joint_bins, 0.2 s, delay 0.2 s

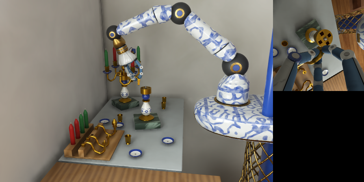R joints 3 41 3 70 -10 91 -133, 529 -51 1065, -38 -14 -92, -67 72 16, 5, tips 0 -6 146, 16 8 147, -7 3 147. Torso joints 586. Base. Camera 258 1178 1395, 21 -93 -30, -98 -21 -3

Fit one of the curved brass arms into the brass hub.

128 130 128 131 128 127 129 0 128 128 128 128 128 128 128 128 128 128 128 128 128
